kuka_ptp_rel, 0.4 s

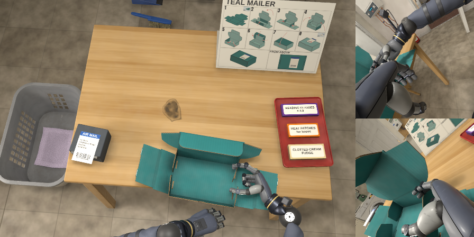R joints -19 24 6 114 96 -44 19, 428 -162 831, 12 99 -10, 99 -13 -11, 71, tips 15 4 124, 24 90 126, 7 90 125, -10 40 67, -21 39 60. L joints 12 21 -66 134 12 -70 11, 260 -83 781, 9 -19 -98, -41 89 -21, 55, tips 15 -12 125, 21 -82 126, 4 -82 126, -12 -82 121, -28 -84 109. Torso joints 627. Base. Camera 95 11 2124, 39 3 -92, 5 -100 -1

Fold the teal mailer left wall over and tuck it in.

R: PTP_REL {A1 -0.02, A2 0.01, A3 -0.01, A4 0.06, A5 -0.05, A6 0.03, A7 0.05}
R: GRIP(73.3)
R: SET_middle({middle_x -0.6, middle_y 1.1, middle_z 0.1})
L: PTP_REL {A1 -0.23, A2 0.01, A3 -0.20, A4 -0.22, A5 -0.34, A6 0.34, A7 0.00}
L: GRIP(55.0)
